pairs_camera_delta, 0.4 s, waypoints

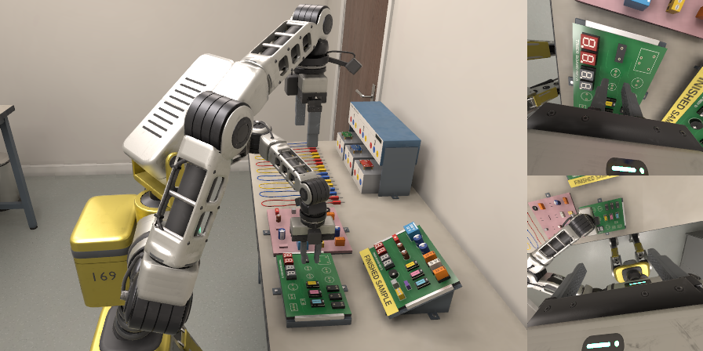R 86 -94 876, -1 89 46, 12 46 -88, 110. L 127 225 1167, 0 89 46, 100 -3 7, 25. Base. Camera 793, 1 -89 -46

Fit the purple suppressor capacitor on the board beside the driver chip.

R: position x=+0 y=+0 z=+0 | L: position x=-7 y=-49 z=+96 rotation rx=+0.2 ry=+0.2 rz=+0.3 grip=-9
